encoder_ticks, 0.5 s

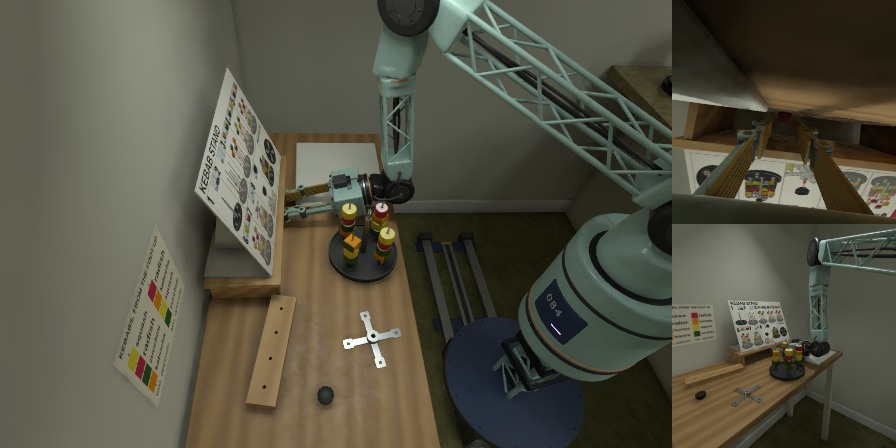R joints 47 66 125 145 85 -6, 740 -476 37, 96 -18 -23, 18 98 0, 47. Torso joints 158. Base. Camera 821 286 874, -20 -61 -77, -96 26 5
2584,2802,3466,3692,3019,1977,47,158,0,0,2048

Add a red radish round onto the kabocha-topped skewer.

2562,2809,3425,3713,2992,2000,47,158,0,0,2048
